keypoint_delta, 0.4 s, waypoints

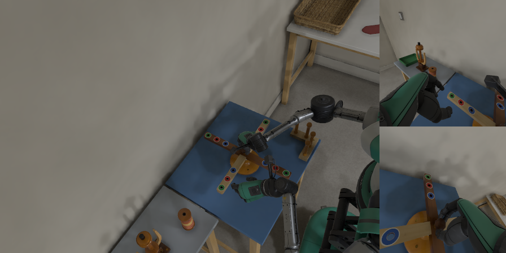R 67 1281 791, -1 100 -1, -30 1 95, 22, tips 14 27 125, 23 65 125, 6 64 125, -10 42 56, -22 42 51. L 32 1167 571, -21 77 61, 94 0 33, 28, tips 16 -17 125, 16 -77 126, 7 -43 74, -10 -40 66, -21 -39 59. Base. Camera 1401, -12 80 59, 99 15 0

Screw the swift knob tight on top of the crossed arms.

R498501500505500498499500506t500498500i500501500m500501500r500500500l500500501 L499500500504501502496501499t500500500i500500500m499500500r500500499l500500500 B500500500
